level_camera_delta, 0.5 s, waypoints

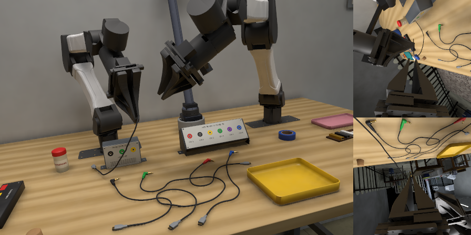R -115 172 617, 40 62 -67, 87 -2 49, 6. L -40 118 607, -82 57 -4, 50 67 -55, 13. Camera 329, -2 28 96, 100 9 0

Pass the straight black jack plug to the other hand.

R508490498478467499495 L484510500500500500501
